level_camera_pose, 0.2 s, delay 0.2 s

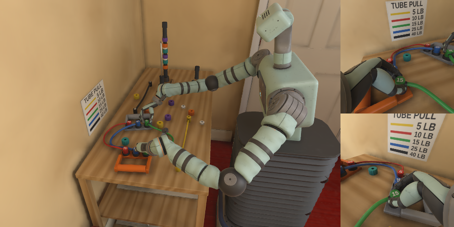R -134 729 1037, -4 79 -62, -100 3 9, 18, tips 12 23 105, 18 51 106, 4 55 105. L -120 728 812, 5 79 61, 100 1 -9, 19, tips 12 -21 104, 18 -53 106, 3 -54 106. Base. Camera 773, 0 55 84, 100 1 0
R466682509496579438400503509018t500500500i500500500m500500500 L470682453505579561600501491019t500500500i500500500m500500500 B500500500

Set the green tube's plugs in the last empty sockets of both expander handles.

R466682509496579438400503509034t500493500i500512499m500508500 L470682453505579561600501491026t500505500i500494500m500495500
